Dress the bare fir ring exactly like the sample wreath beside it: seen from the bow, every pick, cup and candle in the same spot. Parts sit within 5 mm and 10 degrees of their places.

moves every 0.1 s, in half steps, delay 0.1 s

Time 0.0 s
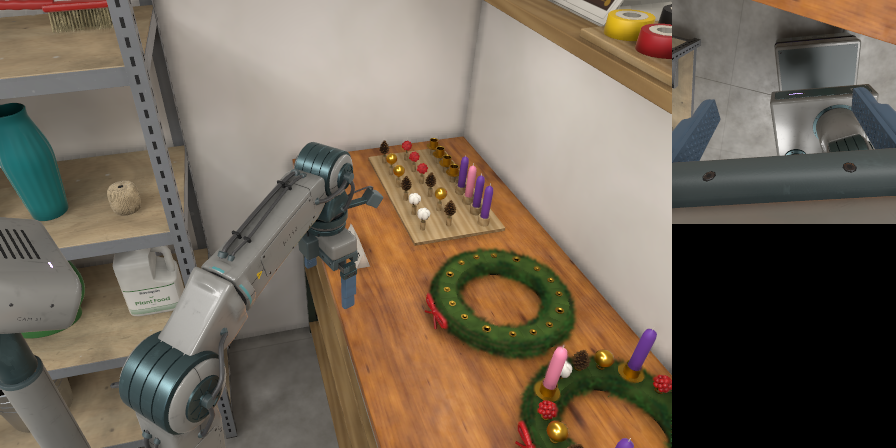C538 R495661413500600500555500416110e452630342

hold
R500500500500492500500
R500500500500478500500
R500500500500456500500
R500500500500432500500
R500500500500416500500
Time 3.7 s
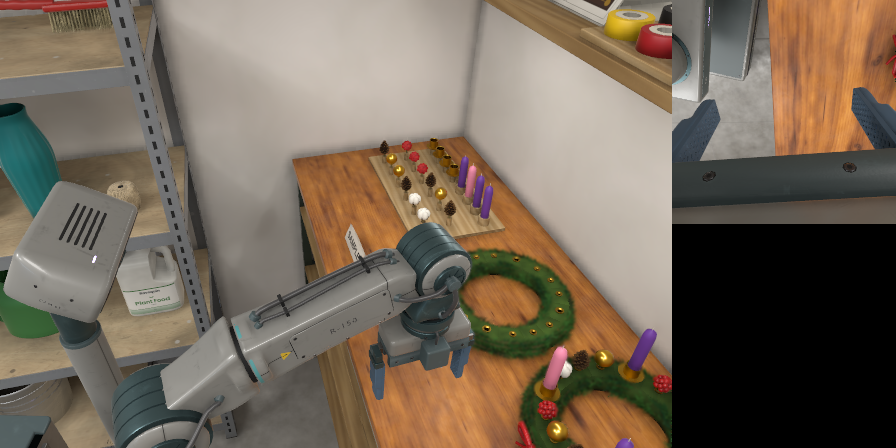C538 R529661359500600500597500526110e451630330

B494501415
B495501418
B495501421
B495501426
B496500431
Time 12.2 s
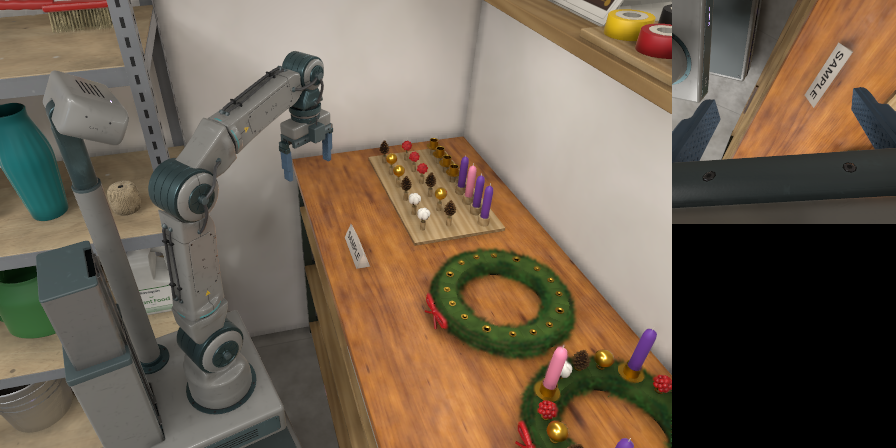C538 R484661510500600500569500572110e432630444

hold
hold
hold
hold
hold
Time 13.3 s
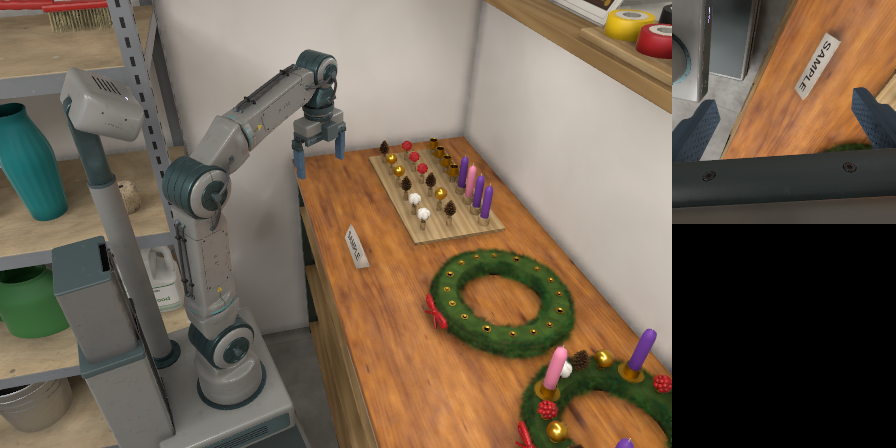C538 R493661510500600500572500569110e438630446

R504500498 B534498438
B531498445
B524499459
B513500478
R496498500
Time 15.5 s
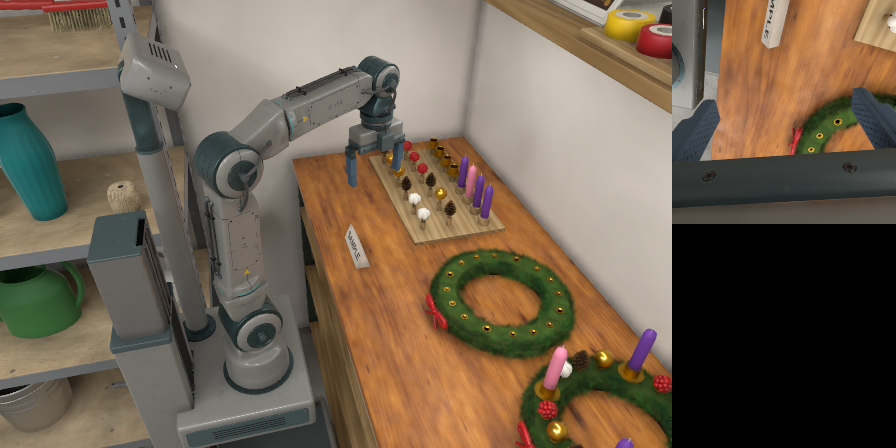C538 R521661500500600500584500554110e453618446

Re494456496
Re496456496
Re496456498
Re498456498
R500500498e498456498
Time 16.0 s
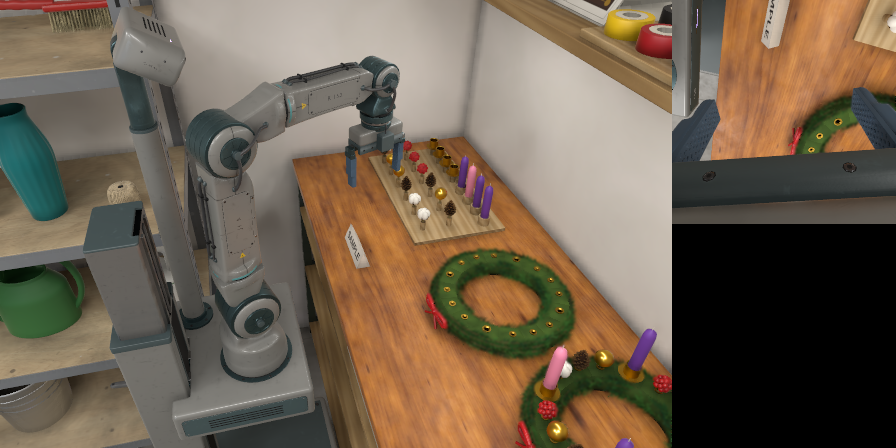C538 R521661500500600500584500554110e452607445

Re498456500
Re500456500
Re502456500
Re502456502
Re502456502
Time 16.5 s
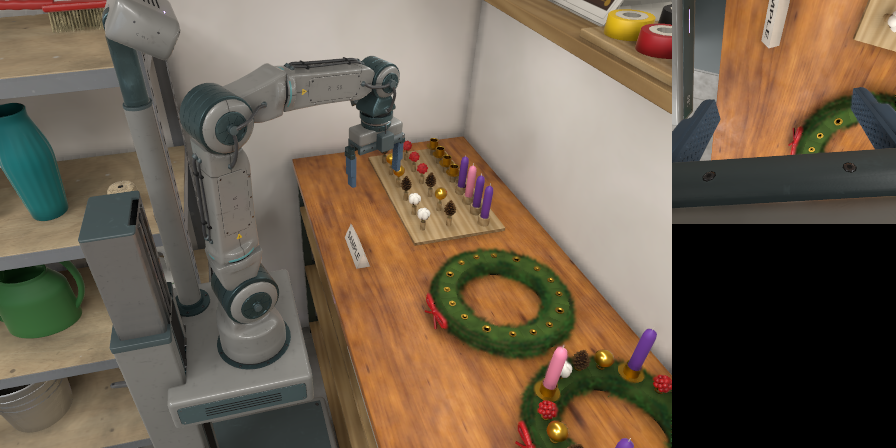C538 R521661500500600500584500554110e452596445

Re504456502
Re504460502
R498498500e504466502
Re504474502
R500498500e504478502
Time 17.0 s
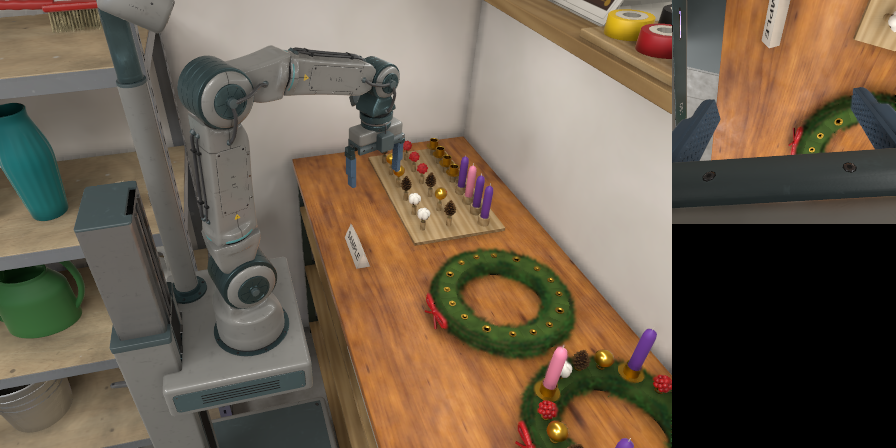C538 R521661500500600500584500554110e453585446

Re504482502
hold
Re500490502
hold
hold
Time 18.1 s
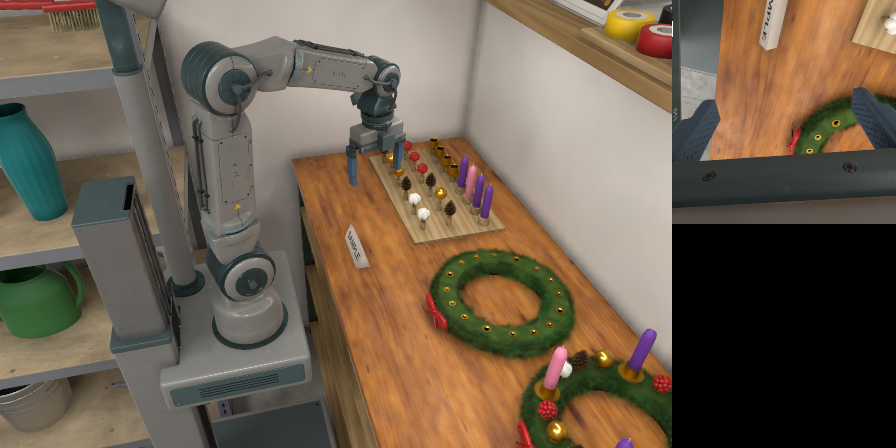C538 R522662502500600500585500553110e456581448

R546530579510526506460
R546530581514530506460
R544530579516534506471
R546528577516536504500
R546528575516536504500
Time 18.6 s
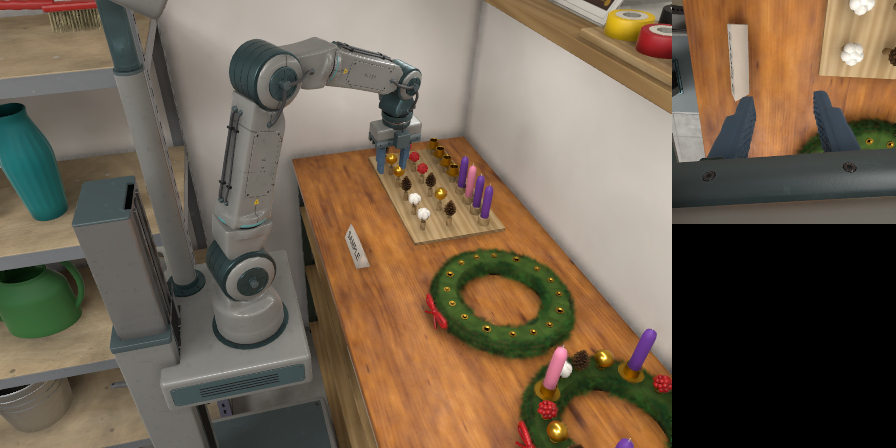C538 R533669522496599510595500533043e473584459

R546526575518534504500
R546526575518534502500
R544528577518536500500
R544528577518536498500
R546528575518534498500
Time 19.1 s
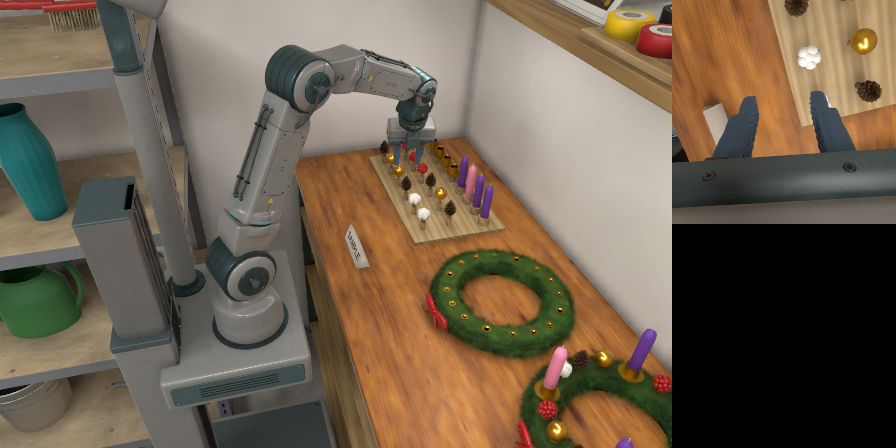C538 R545677542499597526600500501043e486591469

R548526575518534498500e525526545
R548526575516536496500
R546526577516536494500
R546528575516534494500
R548528575516534492500
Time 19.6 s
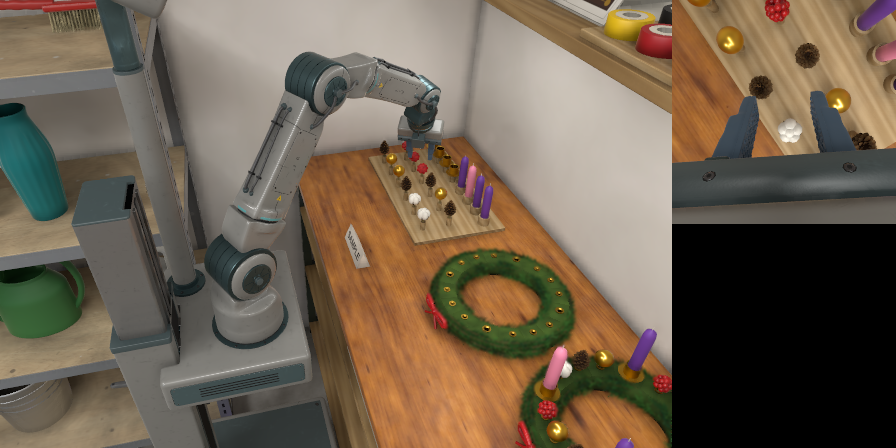C538 R557684562512592538595500470043e493598481

R548526575516536490500
R546526577516536490500
R548528577516534490500
R552530579512528492500
R550528577508520492500
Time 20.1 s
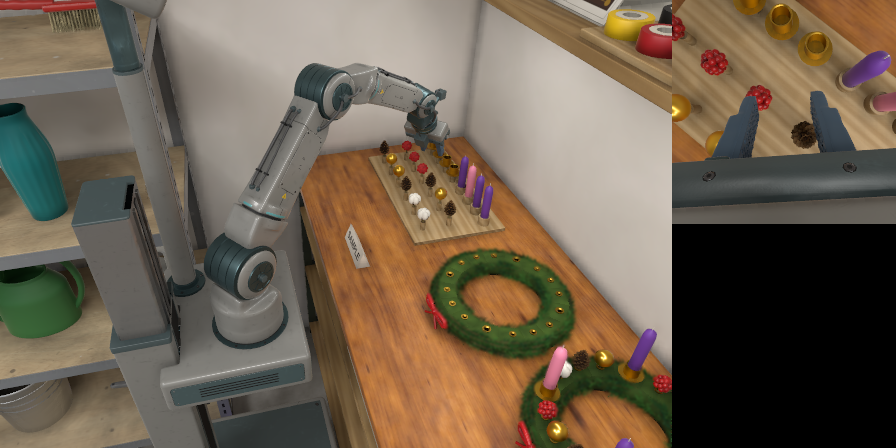C538 R569692582531585543581500442043e495609497

R537520559
R523512537502504498500
R512502516
hold
hold
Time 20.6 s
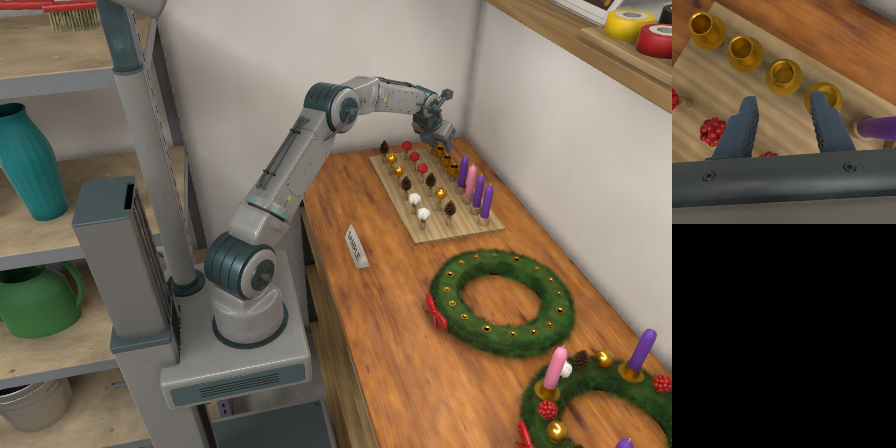C538 R577696595537582543575500434043e498623508

hold
hold
R500500500
R502504502
R506514508
R514532518
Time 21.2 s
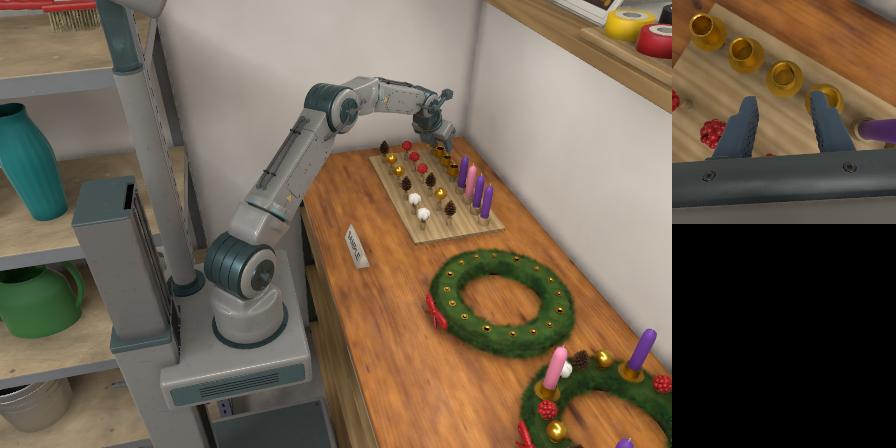C538 R577697596537582543575500434043e498623508

R525550527
R529556529
R527552527
R518540522
R514532518
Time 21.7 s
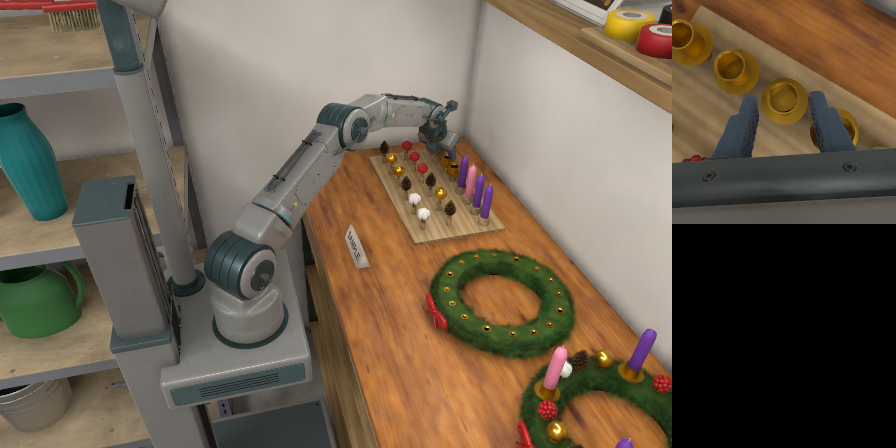C538 R583709602537582543575500434043e503637514

R510520512
hold
hold
hold
R498500500500500500483
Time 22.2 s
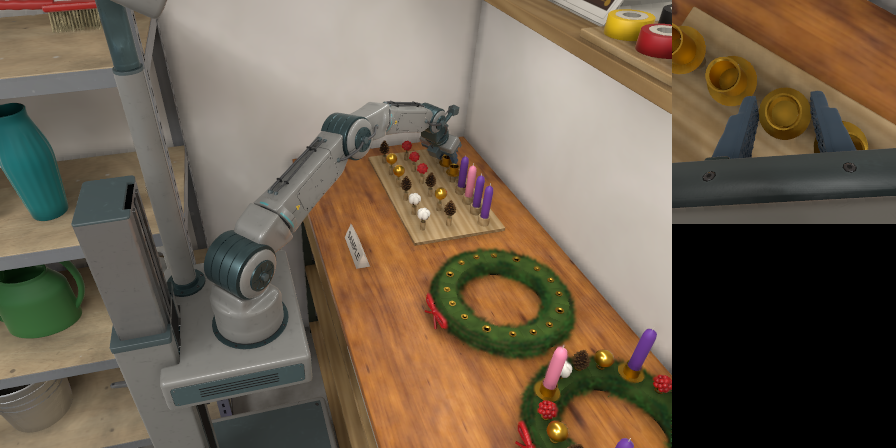C538 R585713604537582543575500434043e506644515

hold
hold
hold
R502490500500500500497
R502476500
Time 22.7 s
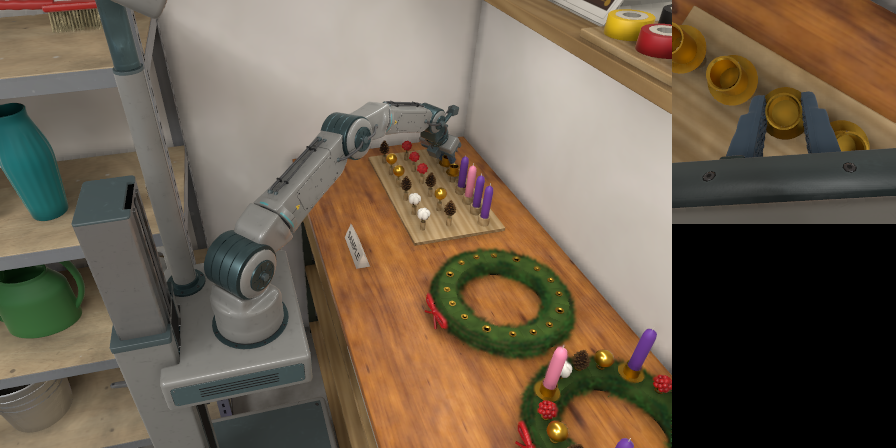C538 R584713604537582543575500434028e505644516

R500458498
R498444494
R494436478500502500500
R487438452500506500500
R480446424500514500500
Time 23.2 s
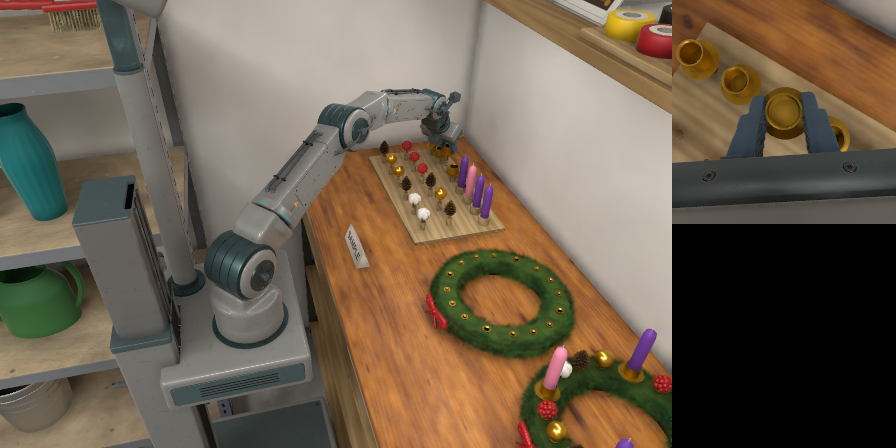C538 R584700602538582543575500434028e504637513

R474458403500524500500
R472470391500534500500
R469478387500538500500
R469484385500540500500
R471488383498540500500
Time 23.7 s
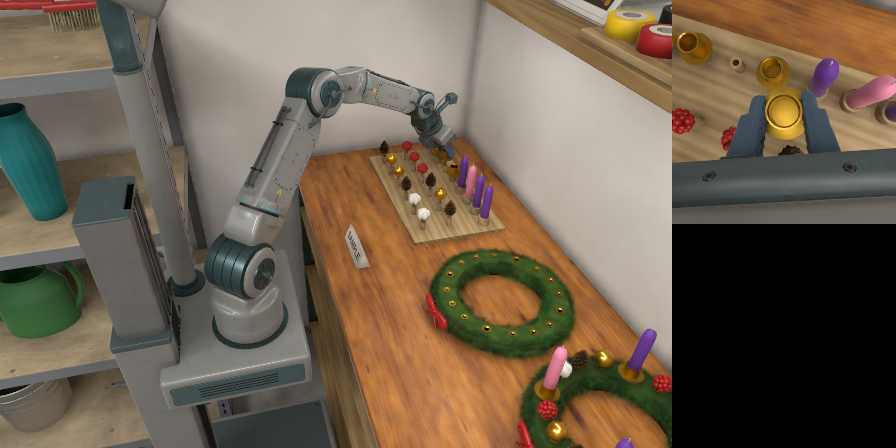C538 R577691575548582532556501417028e489612504

R471490383498540500500
R469494383498542500500e426466492
R469494383500542500500e428474494
R469494383498540500500
R469494383498540500500
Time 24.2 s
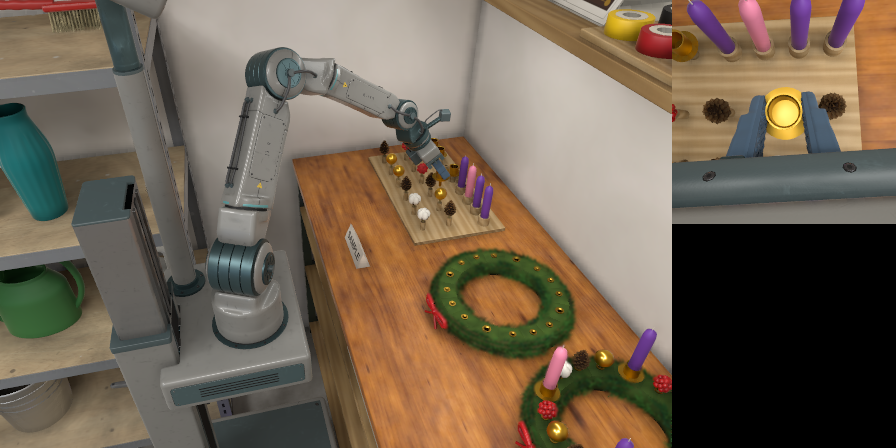C538 R569690545556582514523501403028e471601499

R469494383498542500500
R469494383500542500500
R469494383500542500500
R469494383498540500500
R467496385498540500500
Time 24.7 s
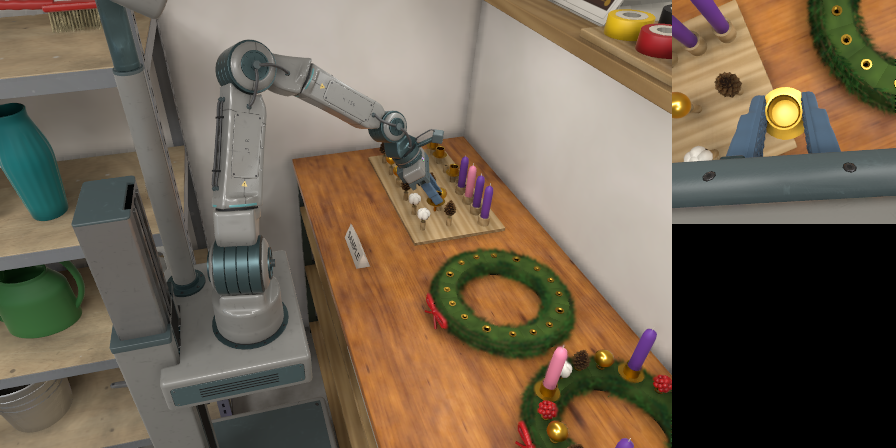C538 R561688514557582493487501401028e457596496

R469500387498534500500
R472506393498526500500
R478514414498516500500
R485520448
R493518474
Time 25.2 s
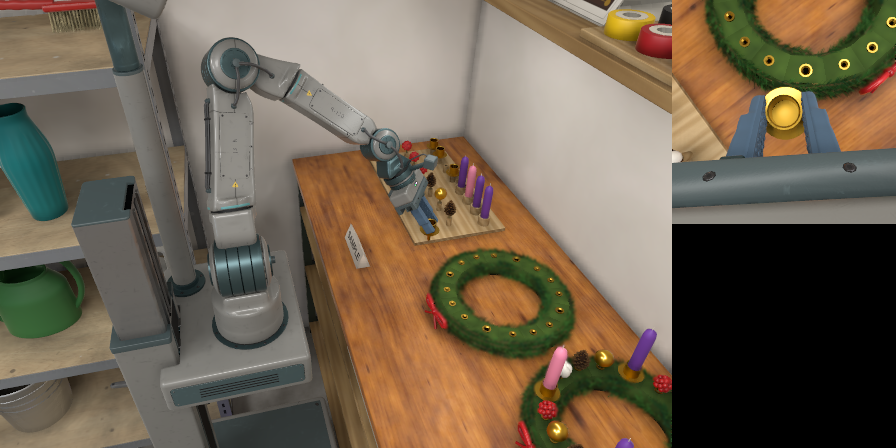C538 R554690488553582480465500407028e450594492

hold
R500502498
hold
hold
hold
R512504494
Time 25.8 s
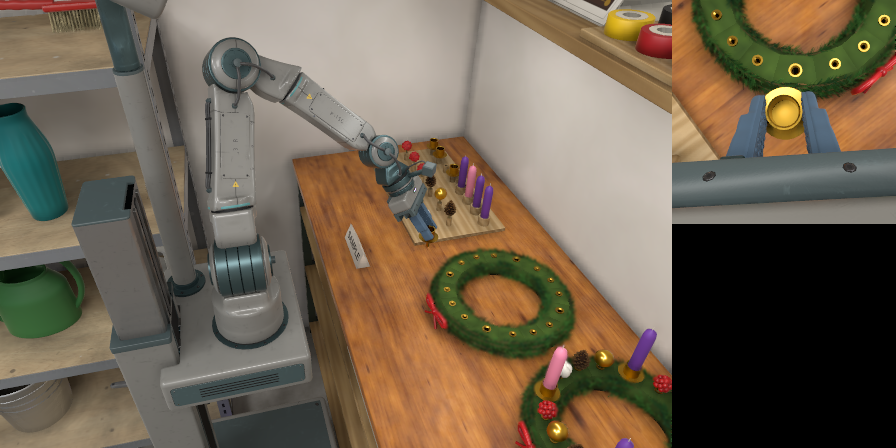C538 R554692486553582479464500407028e451594492

R524508485
R539516473
R547524465
R549534465
R543544471
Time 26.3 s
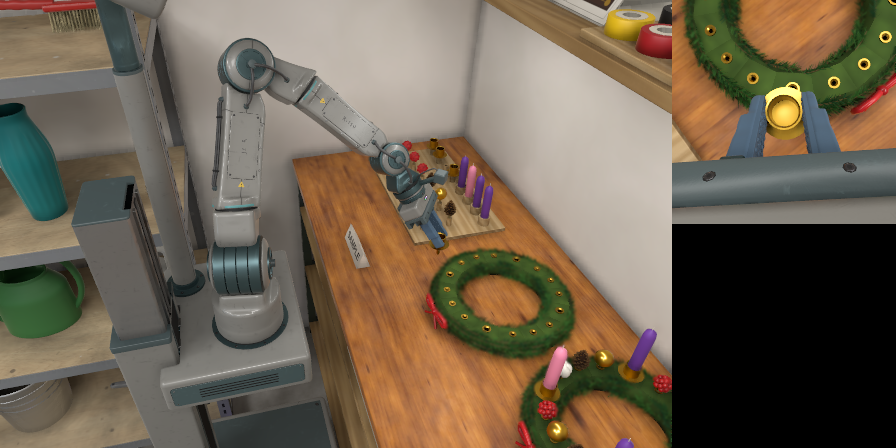C538 R561696482553582479464500407028e460594493

R526544481
R512542492
R502540498
R500540500
R500536500
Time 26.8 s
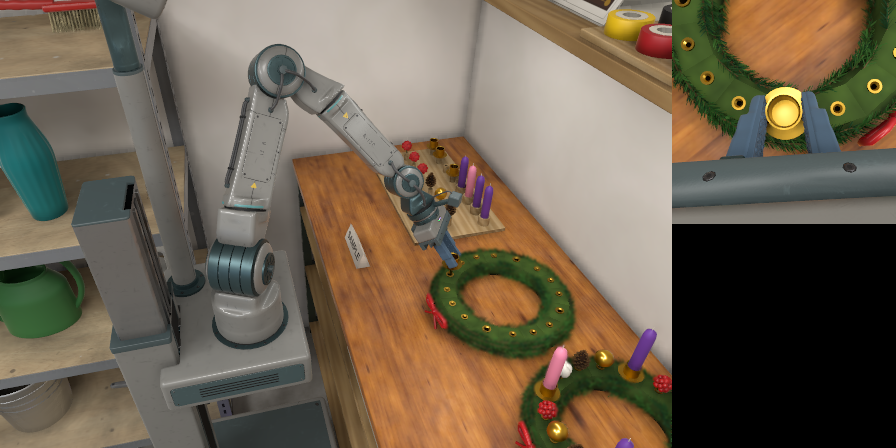C538 R567707478553582479464500407028e472598495

R498532498
R498518498
R500506500
hold
hold
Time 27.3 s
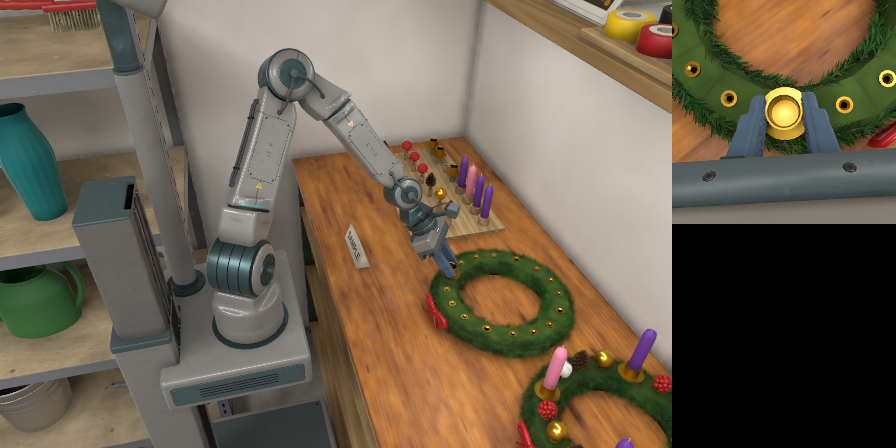C538 R567713477553582480464500407028e476601498

R500500500500500500509
hold
hold
hold
R496494500
R488484504
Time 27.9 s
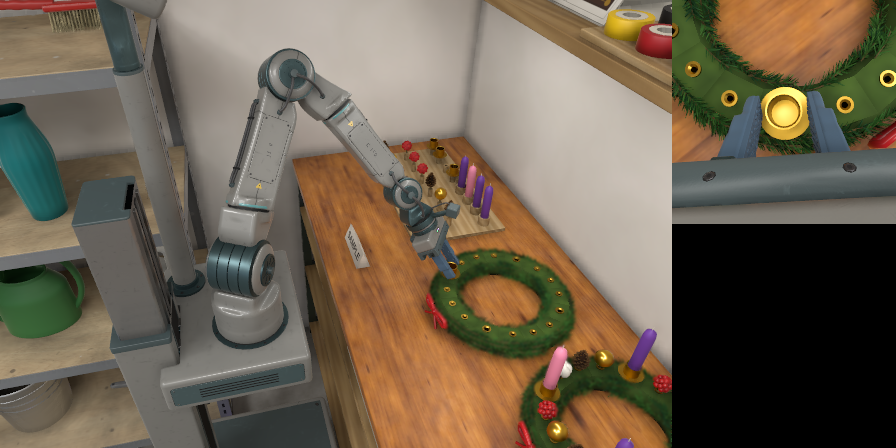C538 R567713478553582480464500407037e476601498

R484470518
R485460542
R492460570500496500500
R502468592500492500500
R512476606500490500505
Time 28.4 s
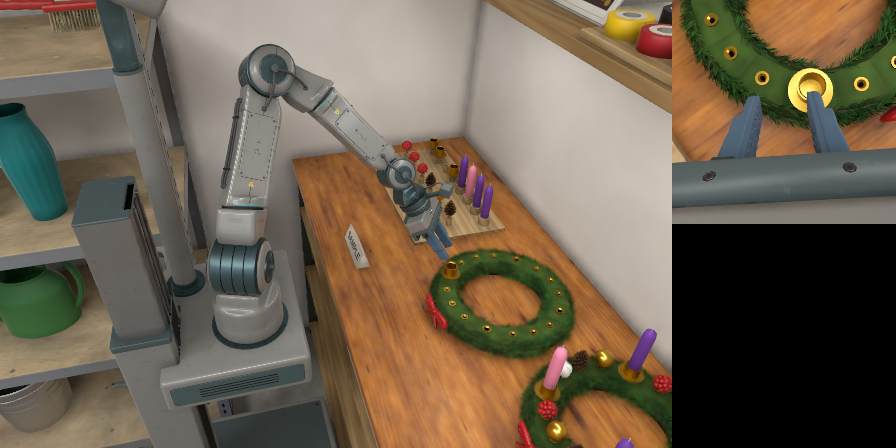C538 R564705488554582481466500406037e467599499

R519484612500488500500
R521488612500486500500
R523488612500486500500
R523490612500484500500
R523490612502484500500
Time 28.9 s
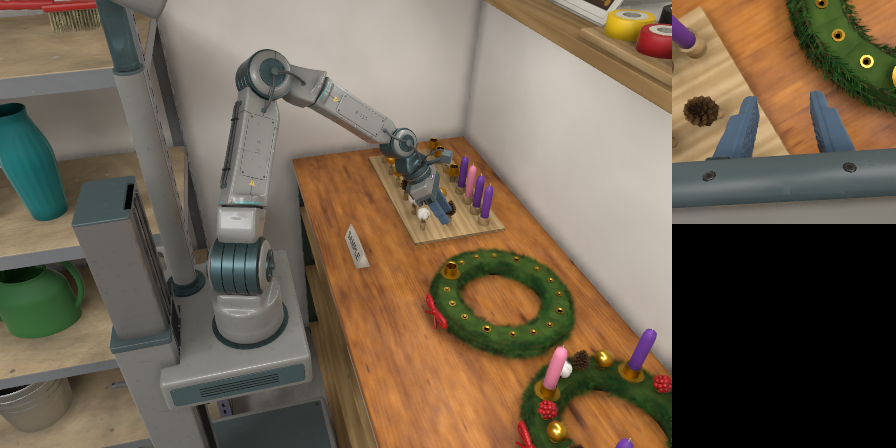C538 R569700517555582486477499403042e464605506

R524490609502486498500
R524490609500486498500
R523490612500484500500
R523490612502484500500
R523490612502484500500
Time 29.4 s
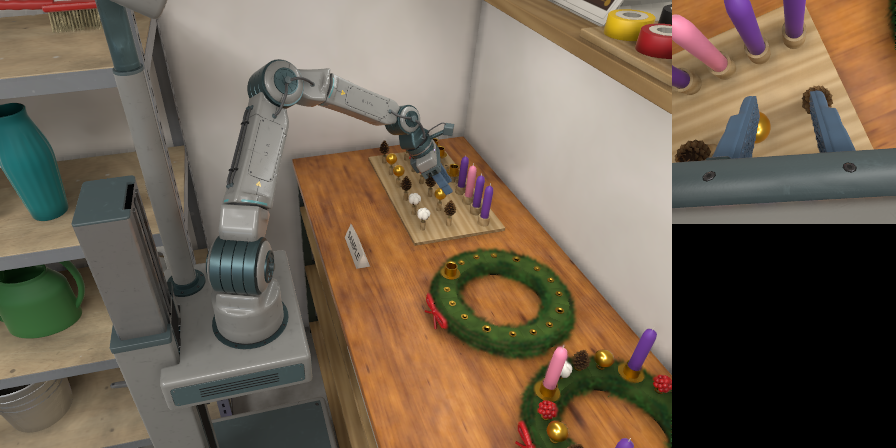C538 R574698546557582494490500400042e468613514

R523494612500484500500
R525498611500486500500
R523502612500486500500
R522512608502486500500
R520522598502490500500
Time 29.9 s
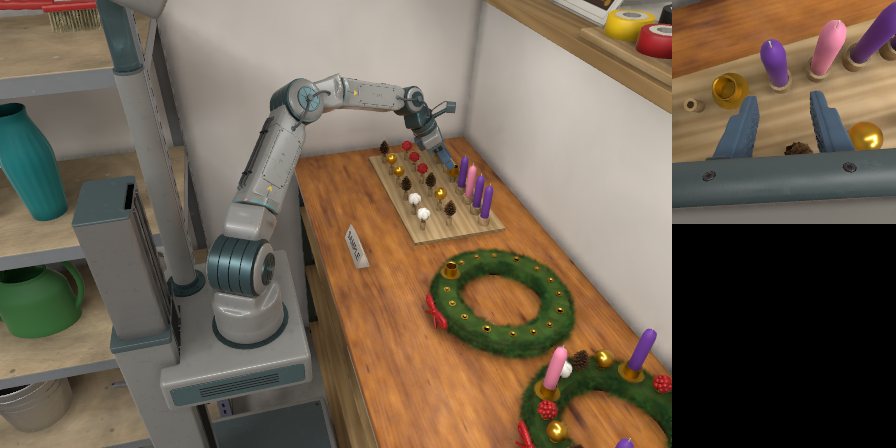C538 R580697576557582501503499400042e478627521

R516530574502494498500
R509532544
R502522520
hold
R500502500
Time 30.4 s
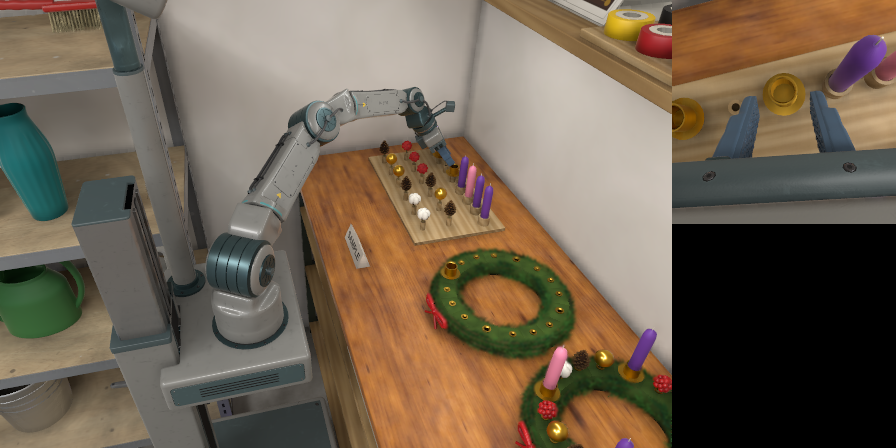C538 R582704589558582504507500400042e487642526

hold
hold
R506508502
R512518502
R520532500
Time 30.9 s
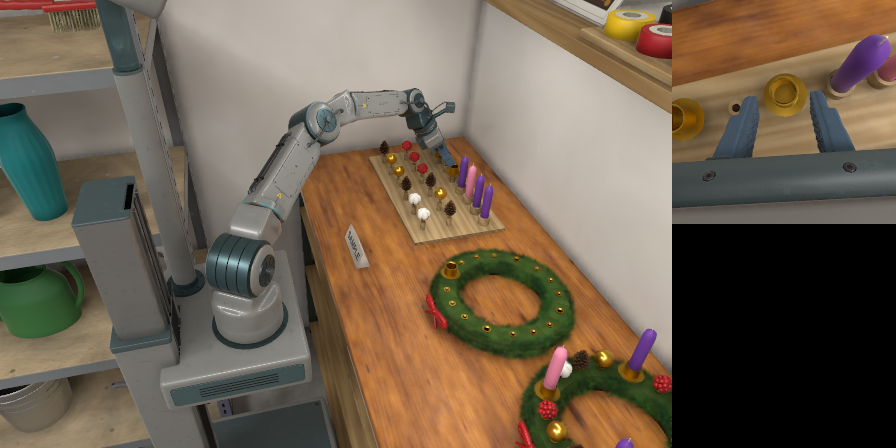C538 R583705589558582504507500400042e487643526

R524536501
R522532500
R518524500
R510512500
hold
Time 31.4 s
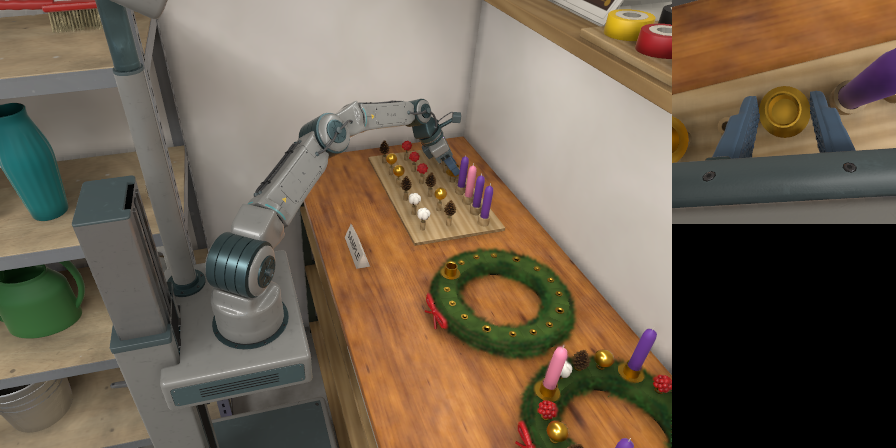C538 R588713589558582504507500400042e492650526

hold
R498498500500500500484
hold
hold
hold
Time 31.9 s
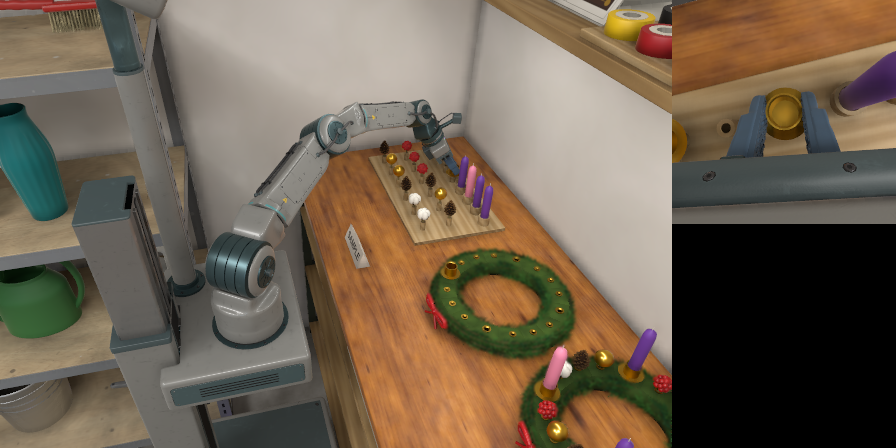C538 R588713589558582504507500400028e493651526

R500498500
R500484500
R500468500
R500448500
R498434496
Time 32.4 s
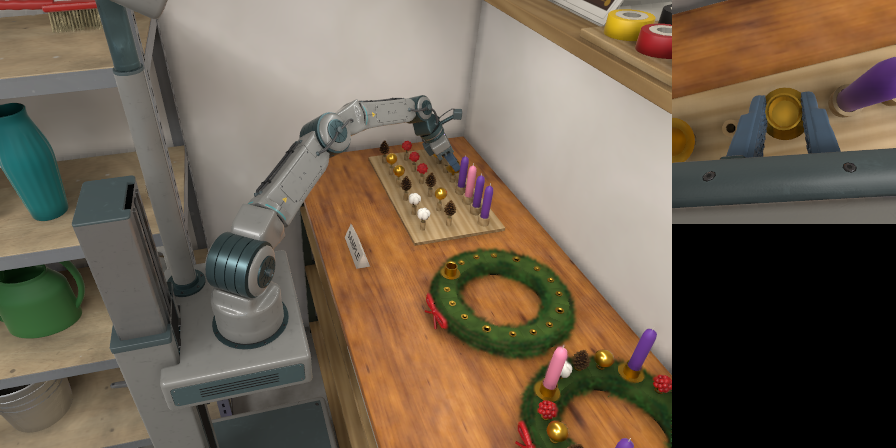C538 R588709590558582504507500400028e493650525

R494418486
R489406474500504500500
R479412454500508500500
R473430437500510500500e442416483
R464450417500514500500
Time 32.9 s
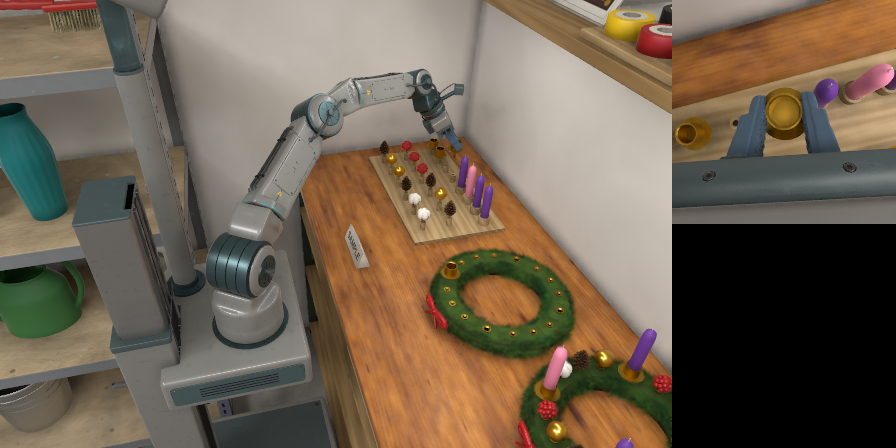C538 R585688583558582502503500400028e489636522

R458470403498516500500
R454490395498518502500
R452502393500520500500
R452510393500520500500
R454514391498518500500
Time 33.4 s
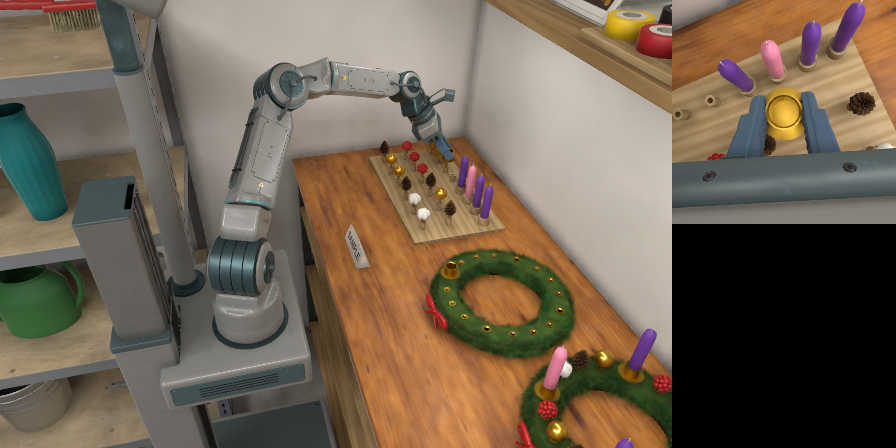C538 R574683557557582494489501401028e471615515

R459514389498518500500
R463516389500520500500
R469516389500520500500
R475516387498518502500
R483514384498518502500
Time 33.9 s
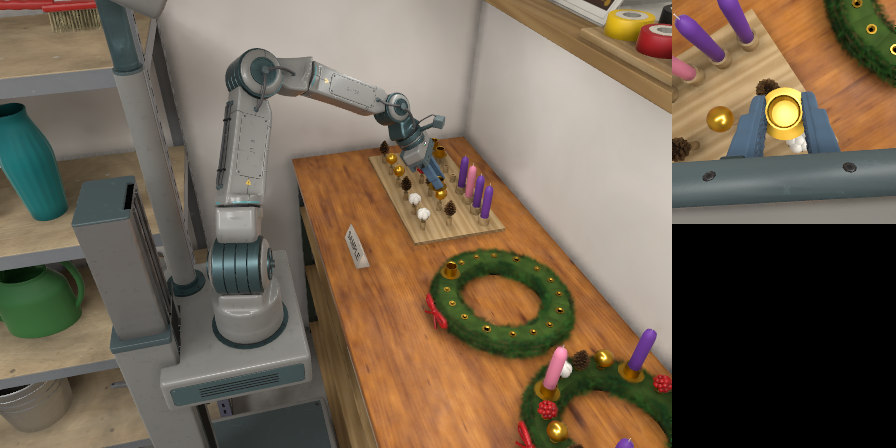C538 R565687528556582485472501404028e459604507

R487514384500520500500
R493516386500520500500
R499516386498518500500
R507516384498518500500
R511514384500518500500
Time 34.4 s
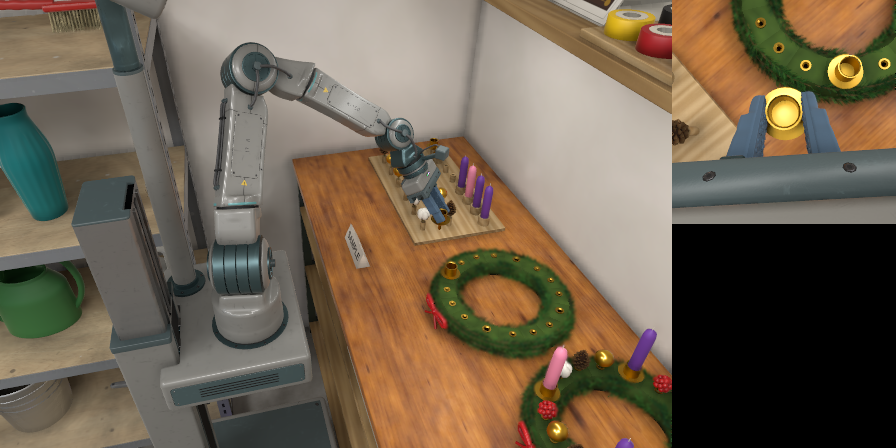C538 R563692498552582475457500410028e458599500

R517514386500518500500
R523514385500520500500
R527516387500520500500
R530514389500518500500
R530514389500516500500
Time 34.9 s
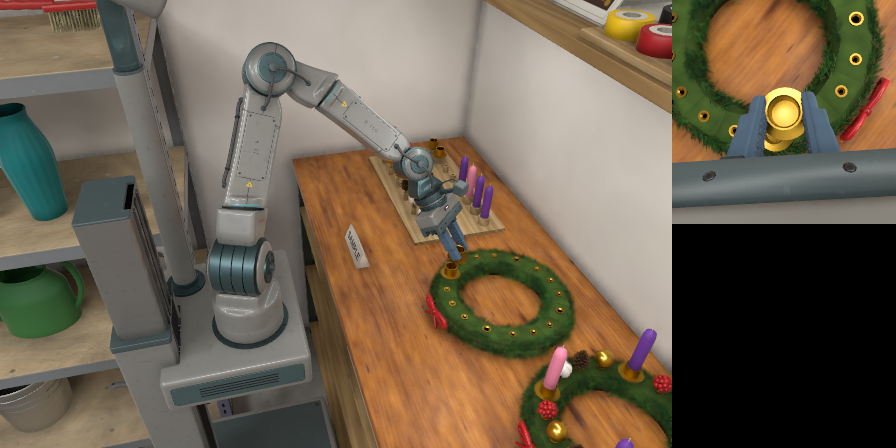C538 R569696468547582467442500418028e468597496

R530514391500514500500
R528514395500510500500
R526512403500506500500
R520510428
R513506454498502500500
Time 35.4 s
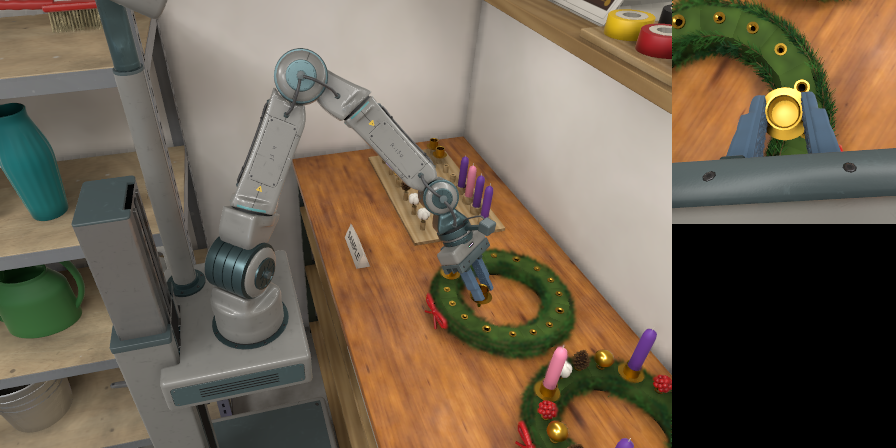C538 R577699441543582463435500424028e484597487

R506502480
hold
hold
hold
hold
R504506490
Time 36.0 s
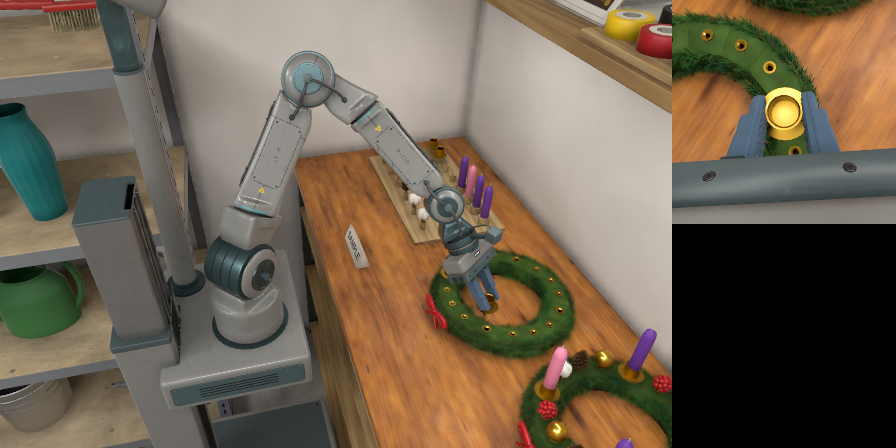C538 R578700438543582462434500425028e488597484

R508516482
R508526482
R504534490
R502538496
R500540500
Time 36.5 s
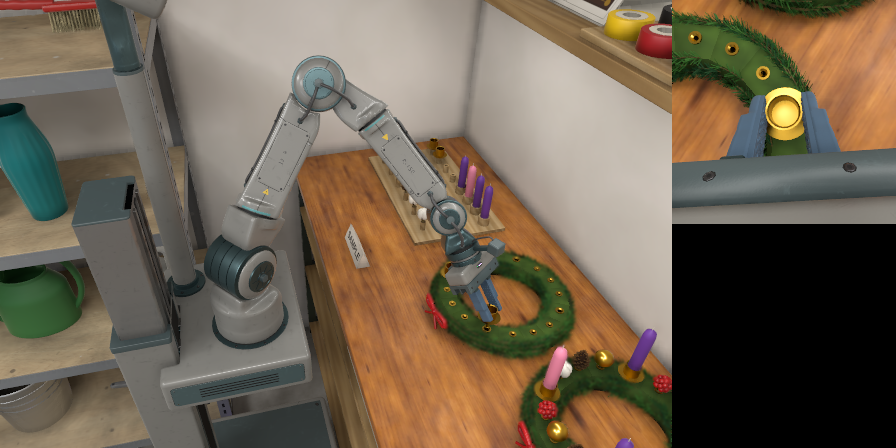C538 R579706435543582462434500425028e493599483

R500536500
R498530500
R500518500
hold
R500500500502500500497
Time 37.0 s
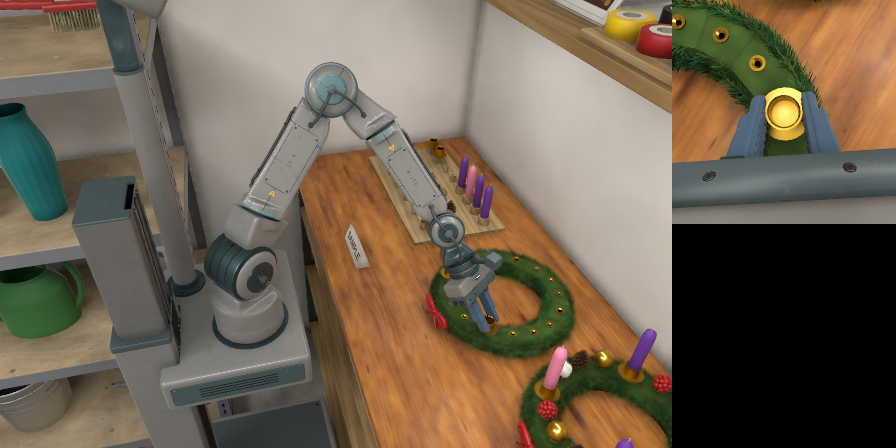C538 R579713435543582462434500425028e498603485

hold
R500500500500500500500
hold
R500500500
hold
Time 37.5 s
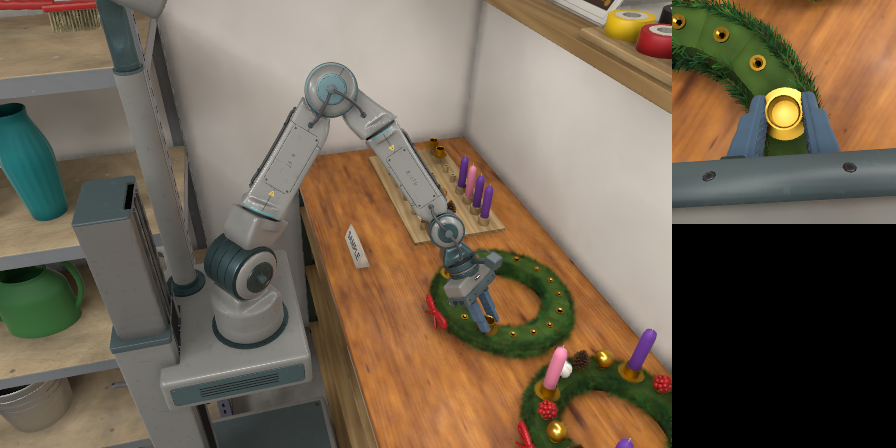C538 R579713435543582462434500425027e498603484

hold
R500500500500500500510
hold
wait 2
R496494502
R492484506
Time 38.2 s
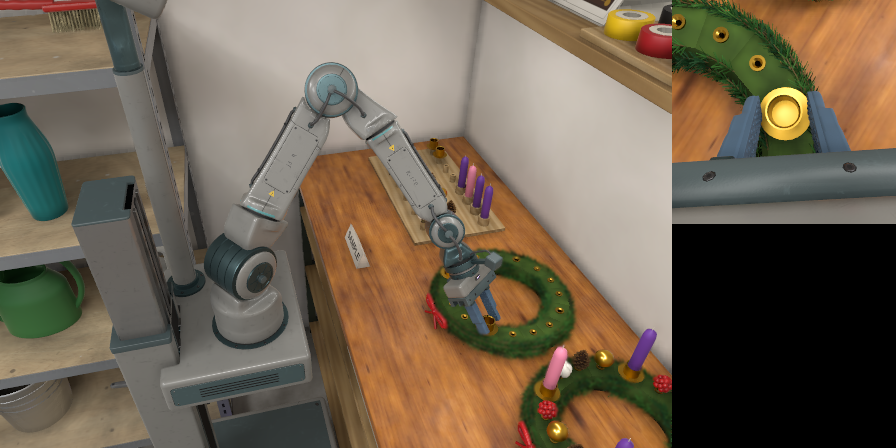C538 R579713435543582462434500425037e498603484

R490464506
R494442498502500502500
R508426482504500506500
R525420461508500510500
R537420445512500514540
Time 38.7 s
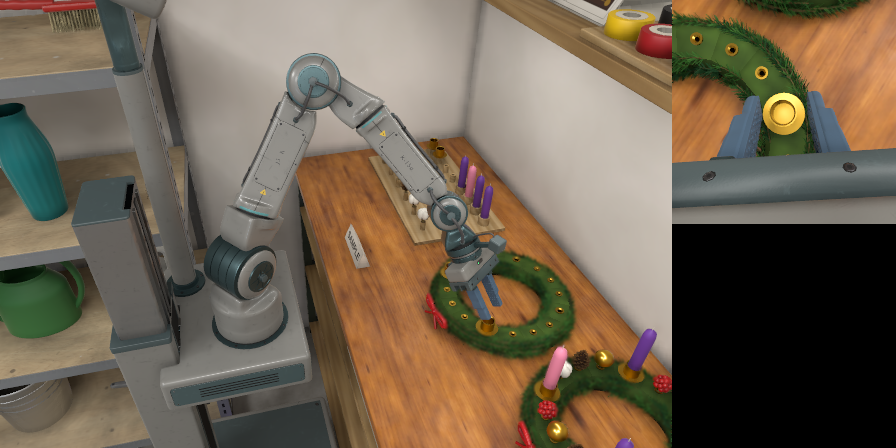C538 R579700433541584464434500424037e491597480

R543424437514500516540
R547426435514498516540
R549430437514498516533
R549430435514500516500
R547430435514500516500
